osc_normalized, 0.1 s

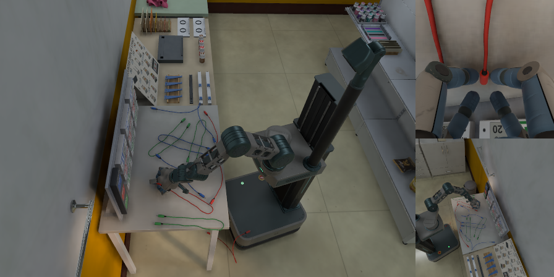R 670 -24 827, 40 -45 -80, 90 6 42, 30, tips 0 -25 157, 24 0 157, 0 24 157, -24 0 157. Base. Camera 750 764 2189, -23 -57 -79, -94 33 4

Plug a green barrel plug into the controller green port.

[0.000, 0.000, 0.000, 0.000, 0.000, 0.000, 0.58, 0.000, 0.011, -0.004, -0.010, 0.000, -0.005, 0.000, -0.010, -0.006, 0.013, 0.000, -0.007, 0.000, 0.000, 0.000]
